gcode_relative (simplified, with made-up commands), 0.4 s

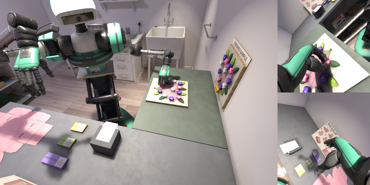R 486 -100 390, 0 0 -100, 100 0 0, 96, tips 15 -12 123, 21 106 124, 4 106 125, -13 107 122, -28 104 102. L 176 496 53, 0 1 -100, -81 59 0, 7, tips 15 -36 124, 24 -57 125, 7 -58 125, -10 -40 66, -21 -39 60. Base. Camera 961 198 667, -75 10 -65, 19 98 -7

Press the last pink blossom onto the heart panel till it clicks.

T2 G91 G1 X-0.5 Y0.2 Z21.2 A0.0 B0.0 C0.0 S30.9
T2 M100 (thumb) -0.1 11.3 -0.7
T2 M100 (index) -0.5 -12.7 -0.2
T2 M100 (middle) -0.4 -11.7 -0.2
